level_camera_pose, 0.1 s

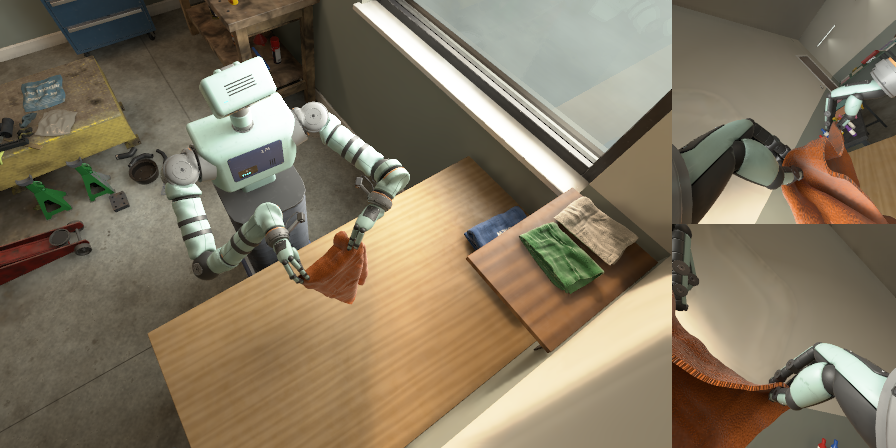R -60 883 327, 57 53 -63, -6 -74 -67, 0, tips 12 31 105, 21 43 106, 1 41 106. L 67 835 398, -30 83 -47, 34 56 76, 5, tips 15 -26 105, 18 -51 108, 4 -37 97. Base. Camera 1342, 2 88 48, 100 -3 0
R485721332557553437494426433000t500500500i500500500m500500500 L517709350470583453534556576005t500500500i500500500m500500500 B500500500

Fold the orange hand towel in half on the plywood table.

R483717331551555434502422437001t503523490i495485493m502492496 L515709349468580450535559573002t498498499i500497500m500501500
